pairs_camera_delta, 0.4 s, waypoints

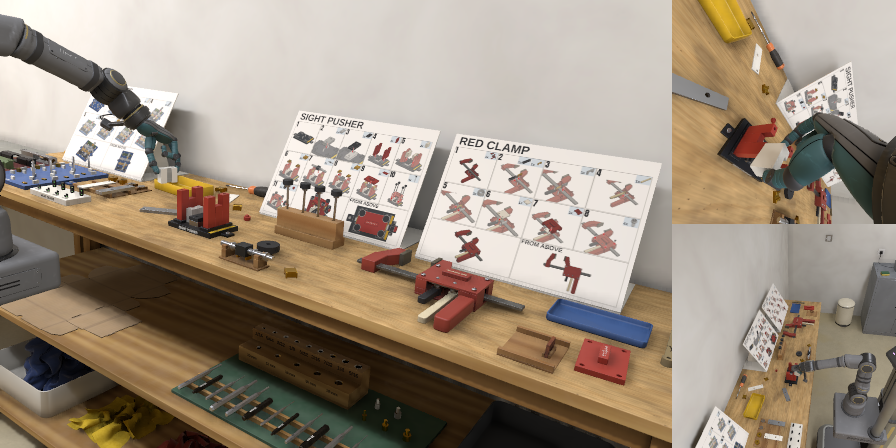R -392 -129 1332, 19 98 -3, 75 -13 64, 23, tips 13 15 105, 12 62 105, 5 38 53. Base. Camera 422, 7 -96 -28

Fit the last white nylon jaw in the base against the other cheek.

position x=+82 y=+17 z=-1 rotation rx=+0.7 ry=-12.9 rz=-4.3 grip=-15 thumb thumb_x=+1 thumb_y=+13 thumb_z=-2 index index_x=+2 index_y=-12 index_z=-2 middle middle_x=+0 middle_y=+0 middle_z=+0
